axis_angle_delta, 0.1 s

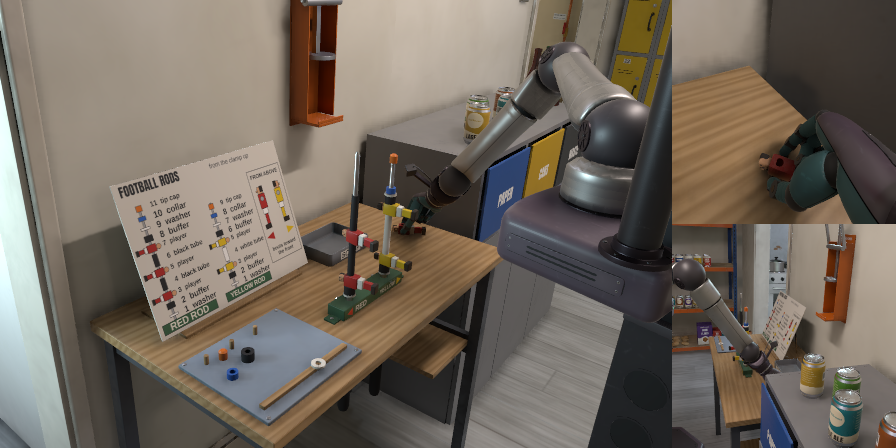R 651 -187 12, 30 32 -90, 71 -70 -1, 16, tips 15 25 124, 15 69 125, 7 43 74, -10 40 66, -21 39 59. Base. Camera -320 894 652, 69 -60 -41, -64 -77 4

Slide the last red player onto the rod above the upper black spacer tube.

position: 0.1 0.0 -0.2; rotation: -0.54 -0.42 -0.73 0.2; gripper: 1.6; thumb: 0.0 0.0 0.0; index: 0.0 0.0 0.0; middle: 0.0 0.0 -0.1; ring: 0.0 0.0 0.0; little: 0.0 0.0 0.0
